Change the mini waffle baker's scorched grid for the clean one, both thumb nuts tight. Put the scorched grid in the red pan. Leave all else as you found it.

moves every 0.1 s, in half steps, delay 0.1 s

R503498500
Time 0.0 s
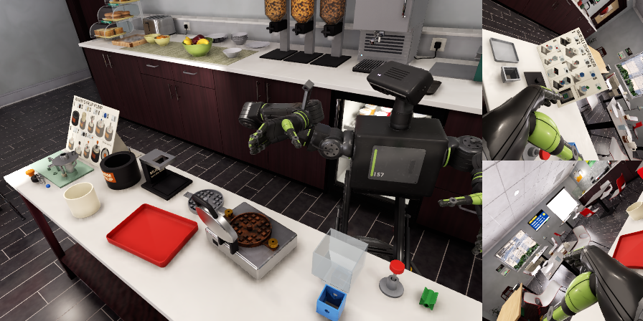C533 R514609433488509401401496512096t515488623i521606624m504606625r487607622l472604602e499632530 L618642386407516467464463585096t515512623i521394624m504394625r487393622l472396602e713668410

R503496500 L503496500
R500488500e500490500 L503486500e500488500
R500476500e500478500 L503476500e500476500
R502466501e500468500 L500466500e500468500
R503458500e500460500 L500458500e500460500
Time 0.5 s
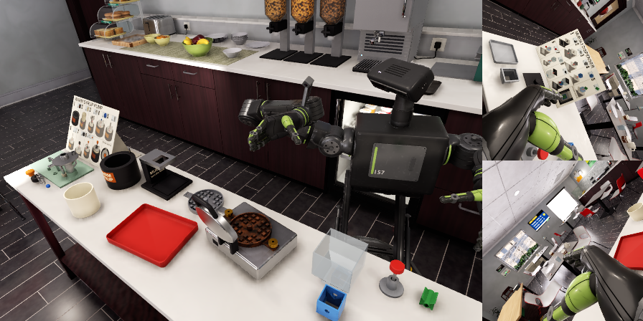C533 R514604433488509401401496512096t515488623i521606624m504606625r487607622l472604602e500628530 L618637386407516467464463585096t515512623i521394624m504394625r487393622l472396602e713663410

R503448500e503454500 L502450501e498454499
R503450500e503456500 L503452500e497456498
R502460501e500462500 L503460500e498464499
R500460500e500460500 L500460500e500462500
R500458500e500458500 L500458500e500458500
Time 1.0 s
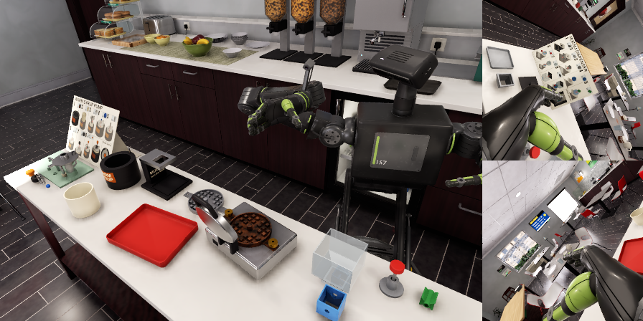C533 R514592433488509401401496512096t515488623i521606624m504606625r487607622l472604602e500616530 L618625386407516467464463585096t515512623i521394624m504394625r487393622l472396602e713651410

R503456500e500458500 L502458501e500458500
R503460500e500462500 L502460501e502462501
R502460501e500462500 L503460500e500462500
R502460501e500462500 L503460500e502462501
R502458501e500460500 L502460501e500460500
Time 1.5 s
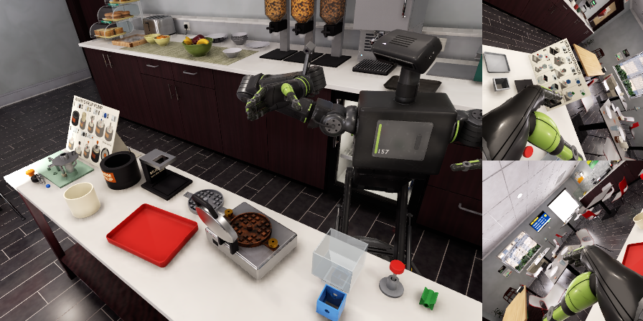C533 R514581433488509401401496512096t515488623i521606624m504606625r487607622l472604602e500604530 L618613386407516467464463585096t515512623i521394624m504394625r487393622l472396602e713640410

R503458500e500460500 L502458501e500460500
R503460500e500462500 L502460501e500462500
R502462501e500464500 L502464501e500464500
R502462501e500464500 L502462501e502464501
R502460501e500462500 L502460501e500462500
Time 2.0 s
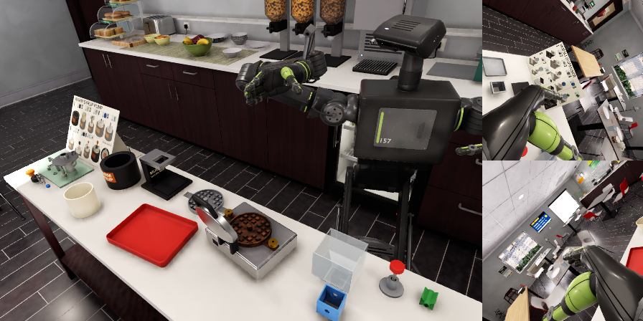C533 R514570432488509401401496512096t515488623i521606624m504606625r487607622l472604602e500594530 L618603386407516467464463585096t515512623i521394624m504394625r487393622l472396602e713629410

R503460502e500462500 L502460501e500462500
R503458502e500462500 L502460501e500462500
R502462501e498464499 L502462501e502464501
R502470501e496466499 L502470501e505468504
R503480502e497476500 L503480502e505478504
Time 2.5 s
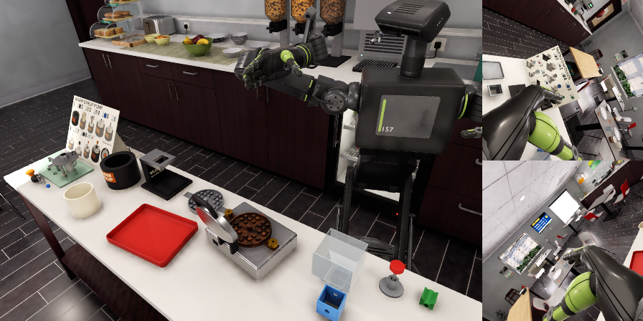C533 R514560432488509401401496512096t515488623i521606624m504606625r487607622l472604602e500584530 L618593386407516467464463585096t515512623i521394624m504394625r487393622l472396602e713619410

hold
hold
hold
hold
hold
hold
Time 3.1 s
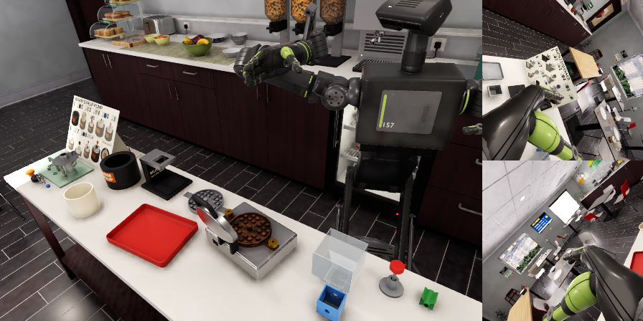C533 R514559432488509401401496512096t515488623i521606624m504606625r487607622l472604602e499582530 L618592386407516467464463585096t515512623i521394624m504394625r487393622l472396602e713618410

Lr500502500
Li501500500m501500500r500520501l501508504
Li502500500m502500500r501552487l503537506
Lr502563458l507561486
Li502500500r502544447l507556457
Lr502516459l505528452
Lr501502485l501504470
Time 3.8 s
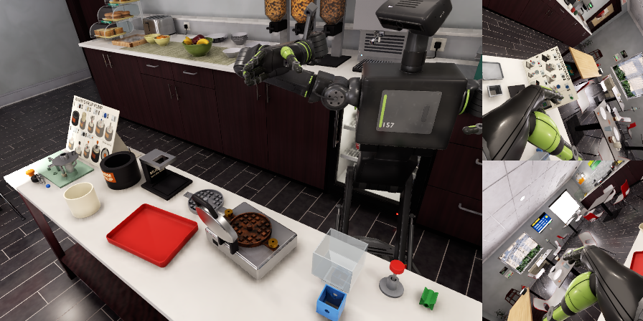C533 R514559432488509401401496512096t515488623i521606624m504606625r487607622l472604602e499582530 L618592386407516467464463585096t515512623i523395624m506394625r489459585l478457591e713618410

Lr500500498l500499493
Lr500500498l500500498
Rr500499500 Lr500499497
Ri501500500m501500500r500480501l501492504
Ri502500500m502500500r501448487l503463506 Lr500500498l500500499
Rr502437457l507439486
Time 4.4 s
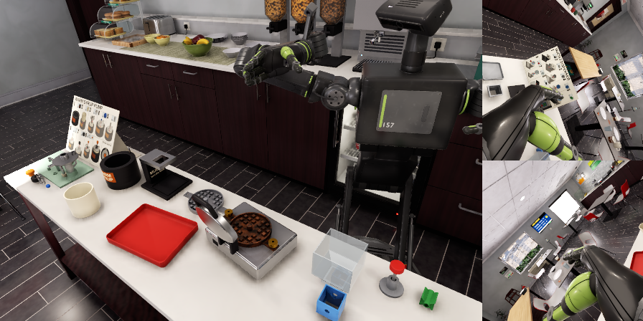C533 R514559432488509401401496512096t515488623i522605624m504606625r487595623l472600605e499582530 L618592386407516467464463585096t515512623i524395624m506394625r490460567l479461560e713618410

Ri502500500r502456447l507444457
Rr502484459l505472452
Rr501498486l501496470
Rr500500498l500501493
Rr500500498l500500498 B500499499
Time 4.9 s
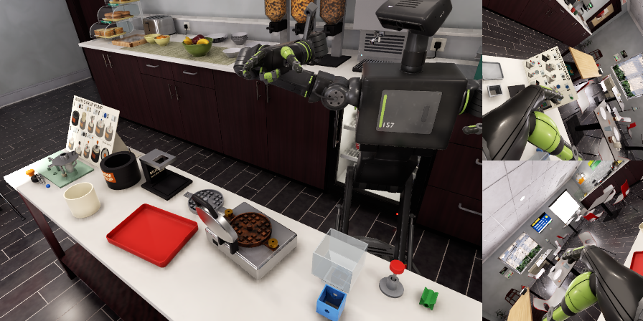C533 R514559432488509401401496512096t515488623i524605624m506606625r490540569l479539562e499582530 L618592386407516467464463585096t515512623i524395624m506394625r490460566l478461560e713618410

Rr500501496 B501495492
R502498501 L502498501 B502486480
Rl500500499 B502476465
B503467452
B503460442
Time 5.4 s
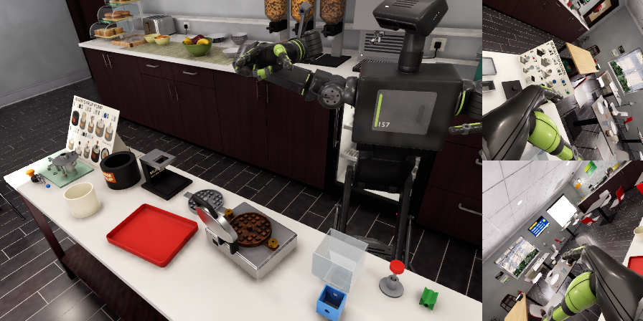C533 R503559442480509402402496520096t515488623i524605624m506606625r490541566l479539560e493583544 L603592388404516475471462588096t515512623i524395624m506394625r490460566l478461560e693618404

B503454435
B504451431
B504451430
B503453431
B503456436
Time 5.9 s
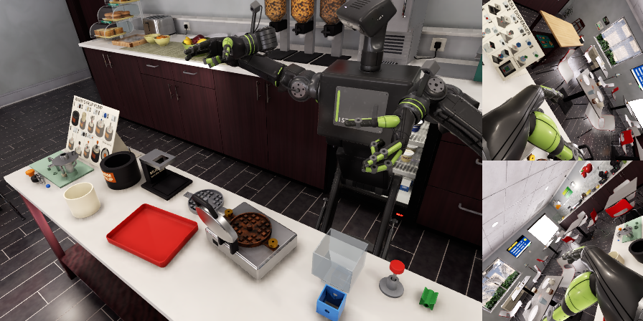C533 R468559480458509410409496541096t515488623i524605624m506606625r490541566l479539560e484582577 L552592404401516497491463592096t515512623i524395624m506394625r490460566l478461560e651618398

B503462444
B502469455
B502478468
B502488483
hold
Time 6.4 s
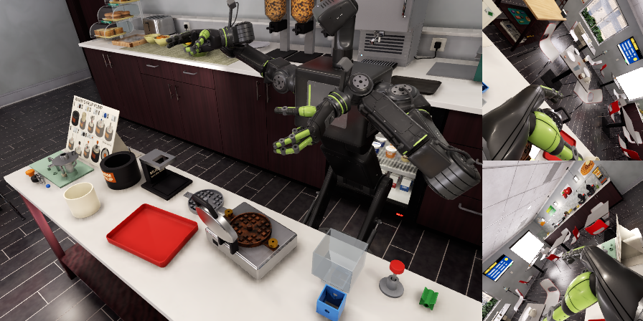C533 R447560517442509419419497558096t515488623i524605624m506606625r490541566l479539560e482582609 L515592426403516517510463592096t515512623i524395624m506394625r490460566l478461560e611618400

hold
hold
hold
R495500509
hold
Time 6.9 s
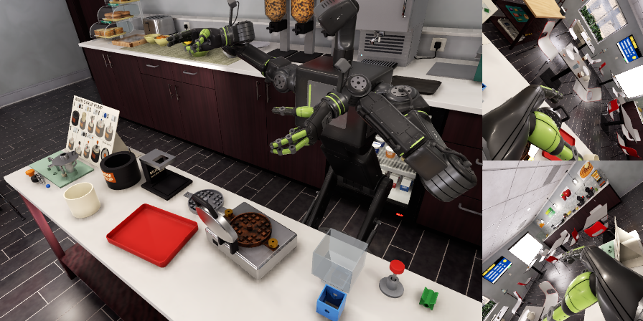C533 R447559517441509420419496559096t515488623i524605624m506606625r490541566l479539560e482582610 L515592426403516518510462592096t515512623i524395624m506394625r490460566l478461560e609618400

hold
hold
hold
hold
L502500504500502500500
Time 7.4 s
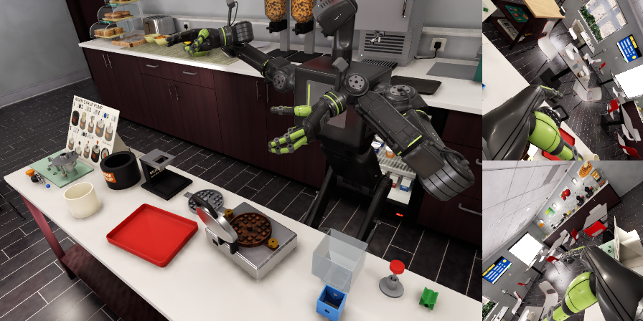C533 R447559518441509420419496559096t515488623i524605624m506606625r490541566l479539560e482582610 L514592426403516518510463592096t515512623i524395624m506394625r490460566l478461560e609618400

L497504510501506498500
L495508516504510495500
L493512522505516494500e502494501
L491514531505520494500e507494498
L490516538508524493500e507496498
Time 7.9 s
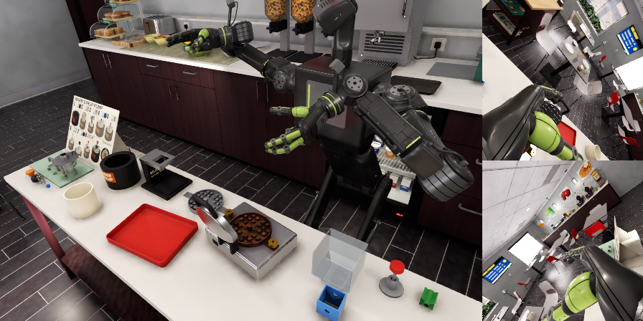C533 R446559518441509420419496559096t515488623i524605624m506606625r490541566l479539560e482582610 L512595431406519527518460590096t515512623i524395624m506394625r490460566l478461560e609618400

L491516544511528493500e503500500
L491516549512530494500e507502498
L494514556517534495500e506500499
L498508560524536496500e504498501
L501500562530534498500e506498499
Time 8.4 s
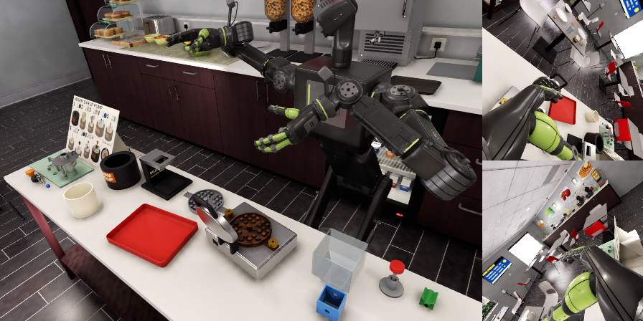C533 R446559518441509420419496559096t515488623i524605624m506606625r490541566l479539560e482582610 L509600446419518556539447575096t515512623i524395624m506394625r490460566l478461560e610618400

L504490562534534502500e508500499
L510478562542532502500e508500499
L514464557549530503500e504498501
L514448550556528504500e506498499
L517434539563524504500e506504499
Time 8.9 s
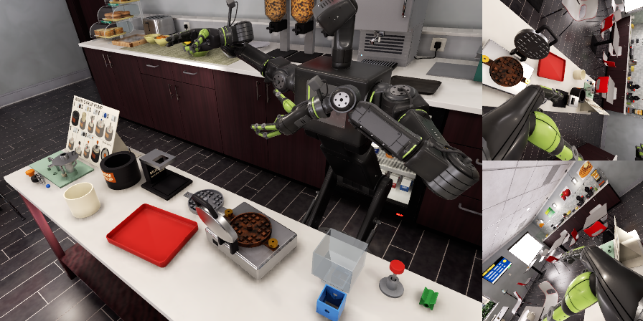C533 R446559518441509420419496559096t515488623i524605624m506606625r490541566l479539560e482582610 L511593464440490579558426534096t515512623i524395624m506394625r490460566l478461560e611617400

L517422527572520503500e506506499
L518414512578516501500e507500501
L518406494582514499500e507500501
L514404476585512496500e506506499
L509408456589508494500e502508501
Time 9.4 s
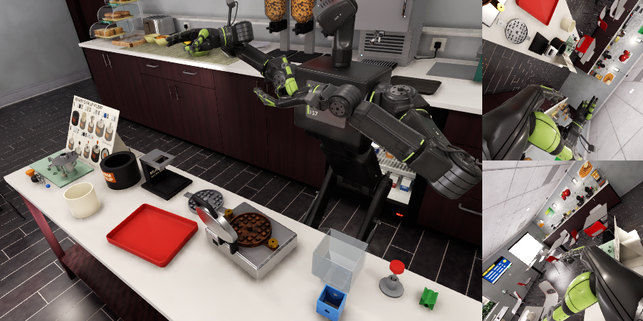C533 R447559518441509420419496559096t515488623i524605624m506606625r490541566l479539560e482582610 L516568466452436560559426468096t515512623i524395624m506394625r490460566l478461560e613617400

L504414437591506491500e502508501
L500426420593506489500e502506501
L494442408594504488500
L490462397595502484500
L486482392595500481500e504504501
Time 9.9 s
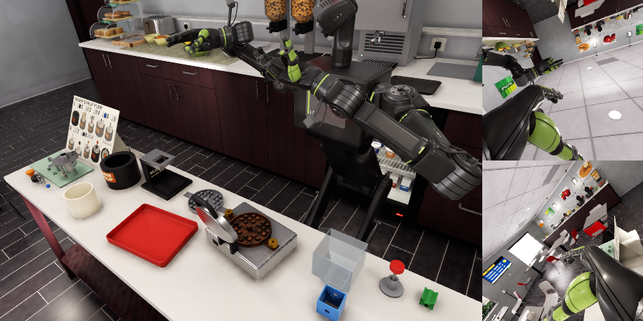C533 R446559518441509420419496559096t515488623i524605624m506606625r490541566l479539560e482582610 L515547443445417493550474418096t515512623i524395624m506394625r490460566l478461560e614618400

L483504389593498479500e502506501
L482526394590496477500e502506501
L483544402587496475500e504504501
L485560414585496470500e502504501
L488576429583494469500e503504500
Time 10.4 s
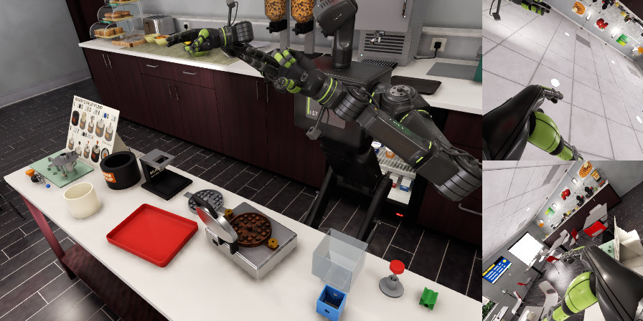C533 R447559518441509420419496559096t515488623i524605624m506606625r490541566l479539560e482582610 L509555411432465436553536423096t515512623i524395624m506394625r490460566l478461560e615619400

L491586444579494468500e500502500
L498594458573494466500e506502499
L505598471570496464500e504502501
L511602483566496463500e504502501
L516602492560496461500e504500501
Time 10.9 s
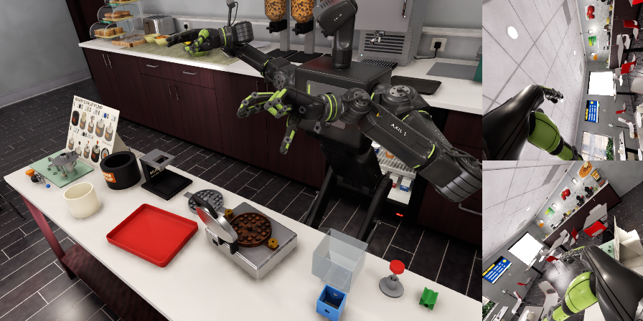C533 R446559518441509420419496559096t515488623i524605624m506606625r490541566l479539560e482582610 L507581399434531432570558458096t515512623i524395624m506394625r490460566l478461560e616620401

L522604497554496458500
L529602502551496459500
L533602503545496459500
L537598504541496461500
L540592504538496461500
